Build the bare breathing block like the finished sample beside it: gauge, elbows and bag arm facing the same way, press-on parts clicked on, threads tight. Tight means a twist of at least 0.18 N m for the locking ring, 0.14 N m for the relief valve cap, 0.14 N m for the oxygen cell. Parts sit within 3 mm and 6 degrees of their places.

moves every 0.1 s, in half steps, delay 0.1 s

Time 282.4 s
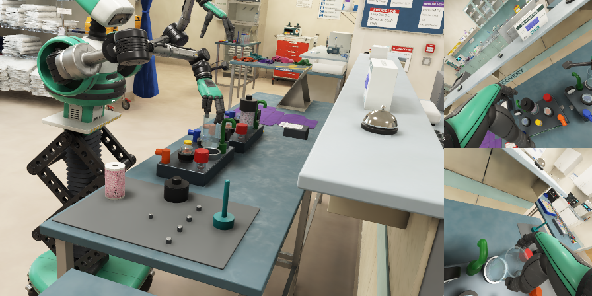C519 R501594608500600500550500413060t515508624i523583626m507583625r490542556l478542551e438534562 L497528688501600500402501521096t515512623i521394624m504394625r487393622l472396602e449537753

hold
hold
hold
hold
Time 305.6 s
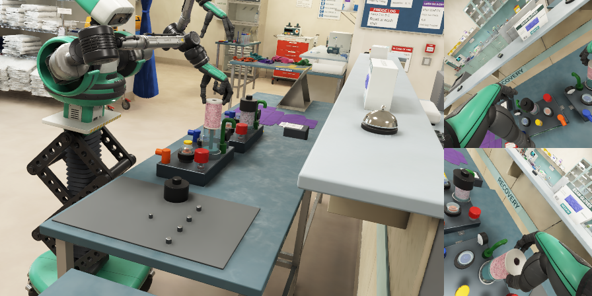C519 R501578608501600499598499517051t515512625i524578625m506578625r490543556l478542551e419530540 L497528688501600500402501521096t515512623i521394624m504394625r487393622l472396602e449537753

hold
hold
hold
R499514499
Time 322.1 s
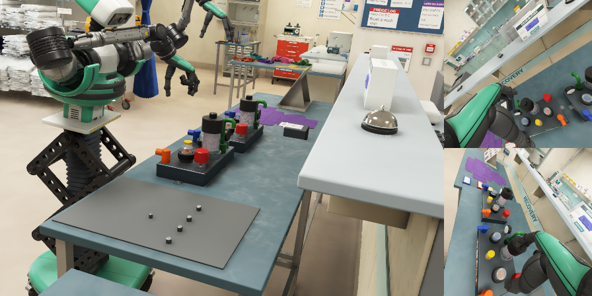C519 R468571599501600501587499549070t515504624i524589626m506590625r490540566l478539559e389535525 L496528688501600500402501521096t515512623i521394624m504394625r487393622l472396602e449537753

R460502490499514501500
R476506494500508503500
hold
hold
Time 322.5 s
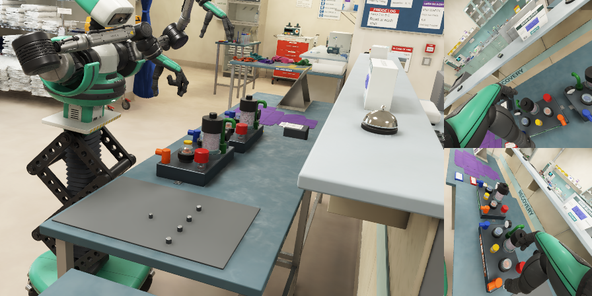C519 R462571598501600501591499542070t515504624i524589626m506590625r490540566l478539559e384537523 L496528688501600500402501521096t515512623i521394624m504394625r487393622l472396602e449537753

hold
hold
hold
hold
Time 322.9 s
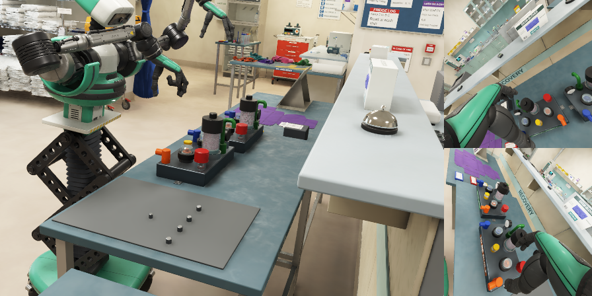C519 R462571598500600501591500542070t515504624i524589626m506590625r490540566l478539559e384537524 L496528688501600500402501521096t515512623i521394624m504394625r487393622l472396602e449537753

hold
hold
hold
hold
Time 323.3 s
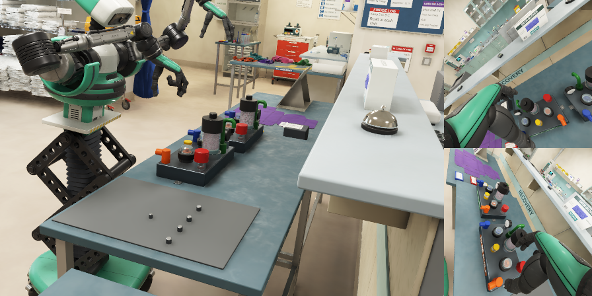C519 R462571598500600501591500542070t515504624i524589626m506590625r490540566l478539559e385537524 L497528688501600500402501521096t515512623i521394624m504394625r487393622l472396602e449537753

done
